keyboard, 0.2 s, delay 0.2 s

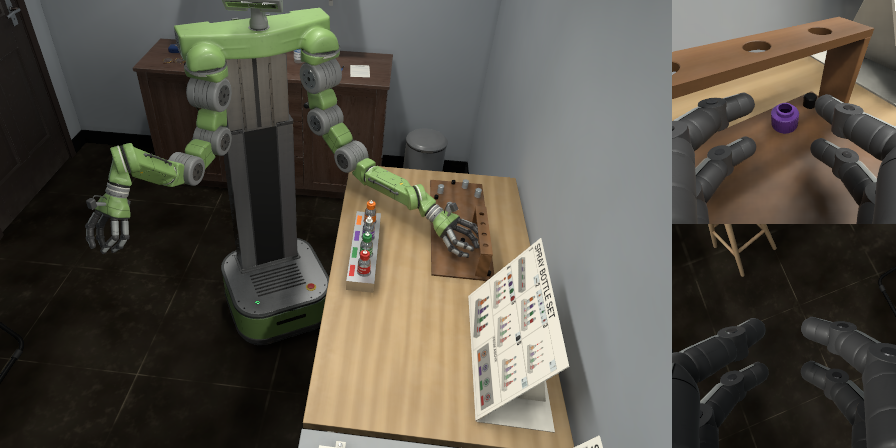R -631 1053 1134, -28 82 -50, -88 -1 48, 25, tips 18 -20 147, 18 20 147, -18 21 147, -18 -21 146. L 467 1199 1312, 71 29 -65, -68 0 -74, 42, tips 18 29 147, 18 -29 147, -18 -29 147, -18 29 147. Base. Camera 1254, 1 65 76, 100 -2 0

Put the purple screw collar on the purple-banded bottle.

L> d12 f4 s11
